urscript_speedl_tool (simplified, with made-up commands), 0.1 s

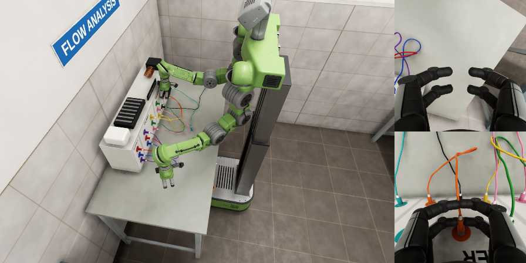R -223 1113 1220, -5 100 1, -18 0 -98, 0, tips 17 -5 129, 18 4 129, -18 11 128, -18 -11 128. L -152 1090 551, 0 100 1, 23 1 -97, 26, tips 18 21 131, 18 -21 130, -18 -21 131, -18 21 131. Base. Camera 1284, 0 78 63, 100 0 0

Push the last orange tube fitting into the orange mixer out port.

right: speedl(in_tool([0.001, 0.008, 0.006, 0.00, 0.00, 0.00]), a=5)
right: rq_move(255)
right: set_thumb([0.000, 0.000, 0.000])
right: set_index([0.000, 0.000, 0.000])
right: set_middle([0.000, 0.000, 0.000])
right: set_ring([0.000, 0.000, 0.000])
left: speedl(in_tool([0.000, 0.000, 0.000, 0.00, 0.00, 0.00]), a=5)
left: rq_move(202)
left: set_thumb([0.000, 0.000, 0.000])
left: set_index([0.000, 0.000, 0.000])
left: set_middle([0.000, 0.000, 0.000])
left: set_ring([0.000, 0.000, 0.000])
set_base([0.000, 0.000, 0.00])
